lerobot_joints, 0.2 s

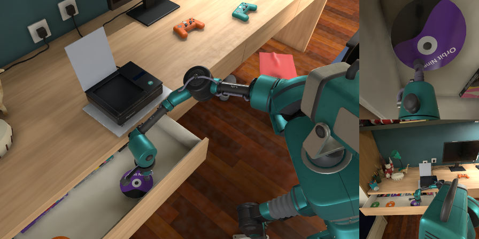R joints 106 36 -107 67 -90 61 -27, 511 -181 35, 2 3 -100, 86 -51 0, 0. Torso joints 350. Camera 438 323 1026, -5 -61 -79, -100 6 2
{"j1.pos": 105.8, "j2.pos": 36.0, "j3.pos": -106.9, "j4.pos": 67.1, "j5.pos": -90.4, "j6.pos": 60.6, "j7.pos": -26.7, "grip.pos": 0, "t1.pos": 349.6}

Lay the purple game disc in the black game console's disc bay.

{"j1.pos": 111.3, "j2.pos": 42.8, "j3.pos": -105.5, "j4.pos": 76.9, "j5.pos": -89.1, "j6.pos": 62.4, "j7.pos": -23.7, "grip.pos": 0, "t1.pos": 349.8}
